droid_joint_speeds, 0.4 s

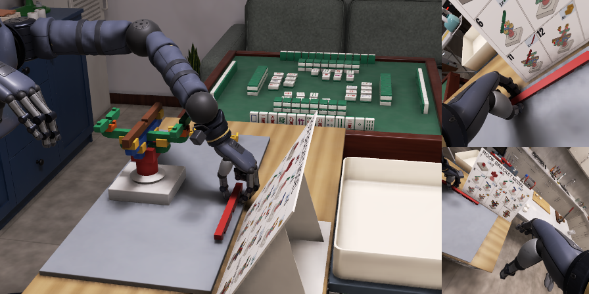R joints 93 78 -52 123 87 -98 43, 425 -334 329, 0 0 -100, 100 0 0, 96, tips 15 -12 123, 21 106 124, 4 106 125, -13 107 122, -28 104 102. L joints 93 12 -114 62 77 -55 64, 687 62 32, -14 -1 -99, -99 -7 14, 22, tips 15 -28 124, 23 -65 126, 7 -65 126, -10 -40 66, -21 -40 59. Torso joints 610. Camera 1033 -1199 743, -26 87 -41, 96 28 -2

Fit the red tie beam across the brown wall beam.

[0.00, 0.00, 0.00, 0.00, 0.00, 0.00, 0.00, 0.00, 0.000, 0.000, 0.000, 0.000, 0.000, 0.000, 0.000, 0.000, 0.000, 0.000, 0.000, 0.000, 0.000, 0.000, 0.000, 0.00, 0.00, 0.00, 0.00, 0.00, 0.00, 0.00, 0.85, 0.000, -0.012, 0.000, 0.000, 0.012, 0.000, 0.000, 0.016, 0.000, 0.000, 0.000, 0.000, 0.000, 0.000, 0.000, 0.000]
